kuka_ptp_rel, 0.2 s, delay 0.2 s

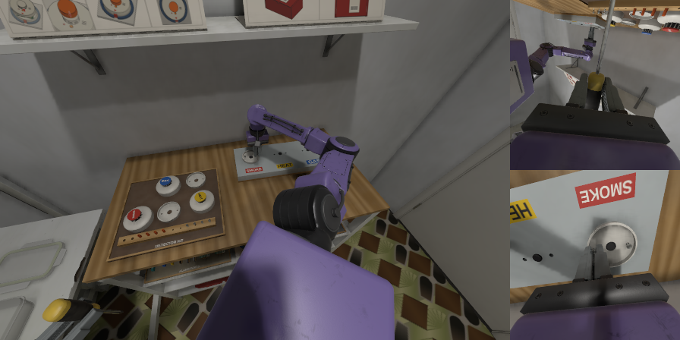R joints 136 109 46 94 -68 -110 78, 359 -614 70, 0 0 -100, 79 62 0, 8. L joints 79 74 76 122 14 -47 -103, 396 81 194, 0 -100 -6, 100 0 0, 29. Torso joints 803. Base. Head -62 49. Camera 86 -69 646, 30 -58 -76, -89 -46 0

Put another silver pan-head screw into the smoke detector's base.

R: PTP_REL {A1 -0.03, A2 -0.07, A3 0.10, A4 0.00, A5 0.13, A6 -0.12, A7 0.09}
R: GRIP(19.8)
L: GRIP(0.0)
